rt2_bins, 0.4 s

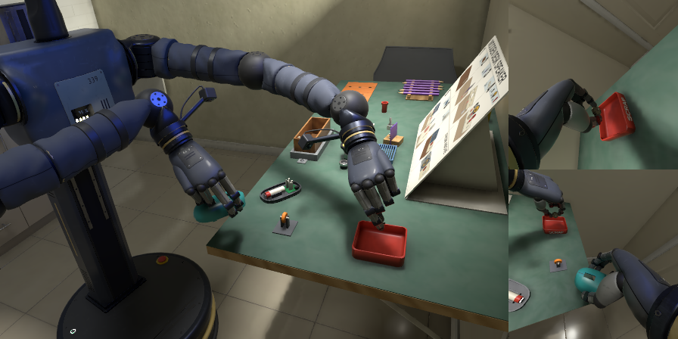R 532 -8 90, 13 29 -95, 91 -41 0, 49, tips 16 15 124, 25 77 125, 7 79 125, -10 43 56, -22 42 51. L 792 104 67, 46 -7 -88, -33 91 -25, 8, tips 15 -30 124, 15 -62 125, 7 -45 63, -10 -42 56, -22 -42 51. Camera 965 -441 491, -56 68 -49, 80 59 -9

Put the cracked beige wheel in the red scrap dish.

0 128 128 128 128 128 128 166 128 128 128 128 128 128 128 128 128 128 128 128 128 128 128 131 127 124 127 128 132 255 128 128 128 128 128 128 128 128 128 128 128 128 128 128 128
